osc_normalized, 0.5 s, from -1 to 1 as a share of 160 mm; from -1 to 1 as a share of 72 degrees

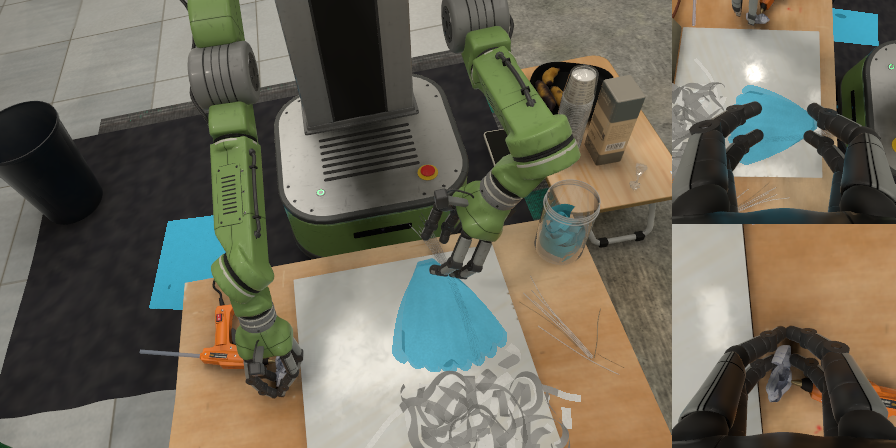R 612 -238 22, 34 -2 -94, -5 -100 1, 0, tips 18 -3 148, 18 9 148, -18 14 147, -18 -13 146. L 500 75 171, 0 -53 -85, -100 0 0, 50, tips 18 33 147, 18 -33 147, -18 -33 147, -18 33 147. Camera 985 -40 949, -60 -5 -80, 12 98 -15

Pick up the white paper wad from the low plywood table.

[-0.025, 0.115, 0.189, -0.023, 0.006, 0.084, 0.99, 0.000, 0.000, 0.000, 0.000, 0.000, 0.000, 0.000, 0.000, 0.000, 0.000, 0.000, 0.000, 0.000, 0.000, 0.000, 0.000, 0.000, 0.000, 0.20, 0.000, 0.000, 0.000, 0.000, 0.000, 0.000, 0.000, 0.000, 0.000, 0.000, 0.000, 0.000]
